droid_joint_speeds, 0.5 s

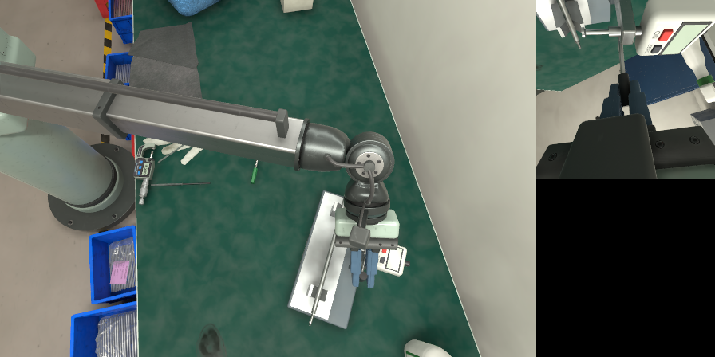R joints -65 96 298 308 -46 -79 -94, 680 982 212, 74 -7 -66, 24 95 17, 13. Camera 685 824 781, -35 4 -93, 17 99 -2

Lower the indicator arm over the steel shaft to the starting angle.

[-0.01, -0.03, -0.044, -0.045, -0.11, 0.17, 0.60, 1.00]
